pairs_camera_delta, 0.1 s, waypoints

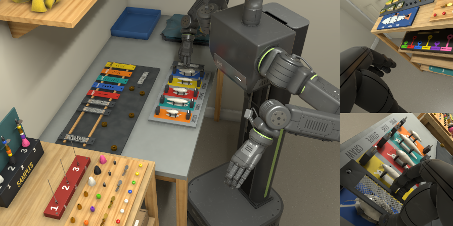R 90 -242 1864, 3 76 65, -24 64 -73, 34, tips 13 15 105, 20 62 105, 5 62 105, -8 35 47, -18 35 43. L 199 171 1075, 2 74 67, 76 -44 47, 81, tips 13 10 103, 18 -89 104, 3 -90 105, -11 -90 102, -24 -88 86. Base. Camera 1963, -2 -74 -67

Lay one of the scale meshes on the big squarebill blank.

R: position x=+0 y=+4 z=+3 rotation rx=+0.4 ry=+0.0 rz=+0.4 grip=-14 thumb thumb_x=+1 thumb_y=+12 thumb_z=-2 index index_x=-1 index_y=-6 index_z=-1 middle middle_x=+0 middle_y=-6 middle_z=-2 ring ring_x=+0 ring_y=+0 ring_z=+0 little little_x=+1 little_y=-1 little_z=+1 | L: position x=-1 y=+0 z=+0 rotation rx=+0.0 ry=+0.0 rz=+0.0 | base forward=+0 left=+0 turn_left=+0.0
